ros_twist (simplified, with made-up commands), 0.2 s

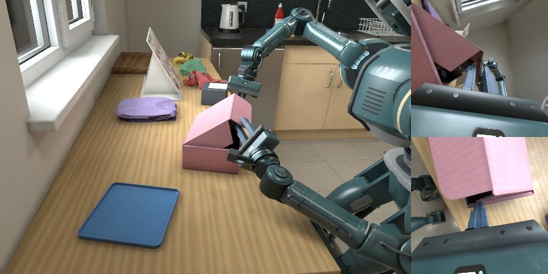R 484 -124 85, 19 42 -89, 98 -5 19, 0. L 472 106 144, 36 -90 26, -54 3 84, 16. Base. Camera 521 907 488, 6 -90 -43, -100 -8 4

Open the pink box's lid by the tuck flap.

right_twist: {linear: {x: 0.000, y: 0.000, z: 0.000}, angular: {x: 0.00, y: 0.00, z: 0.00}}
right_gripper: {position: 0.000}
left_twist: {linear: {x: 0.002, y: 0.001, z: 0.000}, angular: {x: 0.00, y: 0.00, z: 0.00}}
left_gripper: {position: 0.014}
cmd_vel: {linear: {x: 0.000, y: 0.000}, angular: {z: 0.00}}
